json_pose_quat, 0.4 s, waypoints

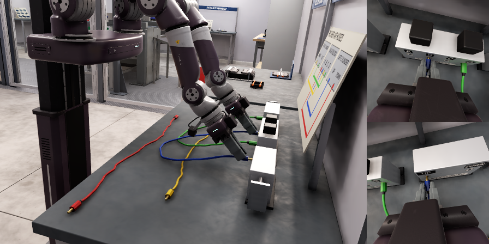R 612 -207 67, 67 2 -74, 2 -100 0, 13. L 623 21 66, 67 0 -75, -1 -100 -1, 13. Base. Camera 674 -1047 449, -26 91 -34, 95 30 6
{"right": {"position": [0.612, -0.207, 0.067], "rotation": [0.005, -0.933, -0.008, -0.359], "gripper": 0.013}, "left": {"position": [0.623, 0.021, 0.066], "rotation": [0.002, -0.935, 0.004, -0.356], "gripper": 0.013}, "base": [0.000, 0.000, 0.000]}

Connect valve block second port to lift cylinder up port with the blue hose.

{"right": {"position": [0.612, -0.209, 0.063], "rotation": [0.005, -0.932, -0.008, -0.363], "gripper": 0.000}, "left": {"position": [0.628, 0.022, 0.066], "rotation": [0.003, -0.932, 0.003, -0.361], "gripper": 0.000}}
